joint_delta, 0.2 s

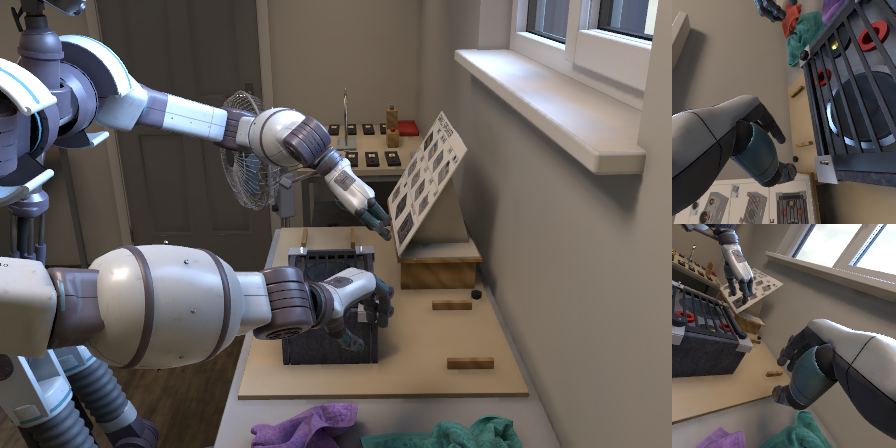R joints 88 76 -99 113 129 -11 -54, 631 -267 1036, 32 35 -88, 59 66 47, 36, tips 21 29 153, 34 86 155, 9 86 154. L joints 66 51 -63 122 36 -63 -4, 670 140 1051, 51 30 -81, -48 88 2, 26, tips 21 -26 153, 22 -89 155, 9 -55 93. Torso joints 551. Base. Camera 606 -1193 1588, -2 93 -37, 100 1 -3

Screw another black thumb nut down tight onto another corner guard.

R496499502499503500496500t500499500i500501500m500501501 L503410485431407445558501t500500500i500500500m500500500 T501 B500500500
